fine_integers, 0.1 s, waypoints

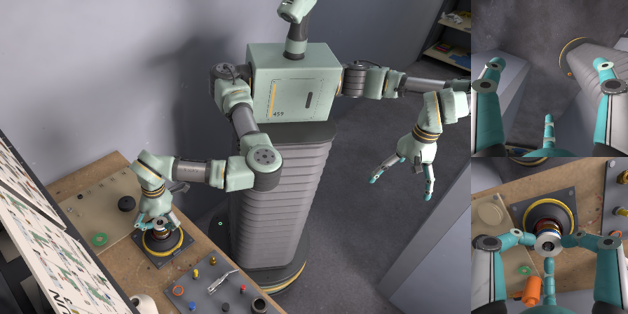R 379 -435 89, 0 0 -100, 99 -12 0, 41, tips 0 -32 135, 24 13 132, -23 13 132. L 404 240 261, 0 0 -100, 0 -100 0, 142, tips 0 82 147, 71 -41 147, -71 -41 147. Base. Camera 974 -329 929, -71 13 -69, 12 99 5
37919,-43512,8870,-23454,-20892,-14,4098,0,-3179,13471,2366,1325,13212,-2336,1264,13211,40415,24041,26141,-31414,-28,32,14210,0,8201,14657,7110,-4105,14653,-7109,-4105,14653,0,0,0

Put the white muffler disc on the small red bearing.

37928,-43565,8862,-23452,-20880,-32,4874,0,-3392,13638,2825,1629,13363,-2790,1616,13362,40422,24011,26158,-31409,-27,15,14210,0,8202,14656,7110,-4105,14652,-7110,-4105,14652,-11,-78,8
